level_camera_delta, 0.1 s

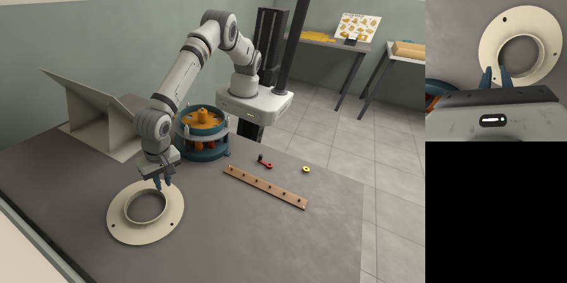R -130 508 408, 0 100 1, -80 1 -60, 20. Base. Camera 578, 3 63 77, 100 -5 0

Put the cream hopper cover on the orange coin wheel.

R502520494499500500500
